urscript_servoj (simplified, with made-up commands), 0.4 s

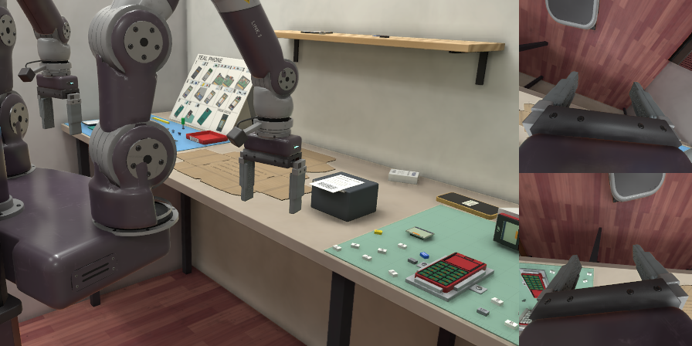R joints 21 2 14 131 0 33 -21, 301 -283 980, 0 0 -100, 0 100 0, 94. L joints 28 2 1 132 0 45 -28, 292 312 1034, 0 0 -100, 0 100 0, 94. Torso joints 685. Base. Camera -439 -744 1306, 80 52 -30, 56 -83 2
right: servoj([0.3725, 0.0281, 0.2408, 2.2885, -0.0001, 0.5843, -0.3724])
right: rq_move(0)
left: servoj([0.4909, 0.0272, 0.0126, 2.3108, -0.0001, 0.7910, -0.4908])
left: rq_move(0)
set_torso([0.685])
set_base([0.000, 0.000, 0.0000])

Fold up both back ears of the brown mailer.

right: servoj([0.3716, 0.0287, 0.2608, 2.2806, -0.0005, 0.5720, -0.3712])
left: servoj([0.4898, 0.0347, 0.0119, 2.3198, -0.0003, 0.7755, -0.4896])
set_torso([0.698])
